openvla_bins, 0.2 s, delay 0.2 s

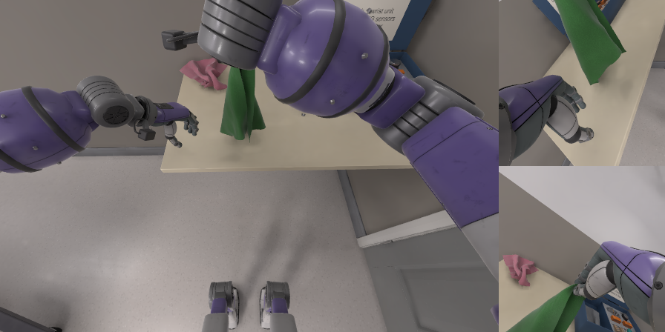R -12 -247 382, 3 1 100, 7 -100 0, 0, tips 15 35 125, 19 49 125, 4 49 126, -12 47 122. L -185 -84 547, 0 50 87, -58 71 -41, 40, tips 15 -19 125, 21 -74 125, 4 -74 125, -13 -74 122. Base. Head 0 60. Camera 1285, 0 -50 -87

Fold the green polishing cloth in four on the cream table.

135 129 143 125 130 132 0 128 128 128 128 128 128 128 128 128 128 128 128 128 128 128 128 128 128 106 128 128 128 128 128 128 128 128 128 128 128 128 128 128 128 128 128
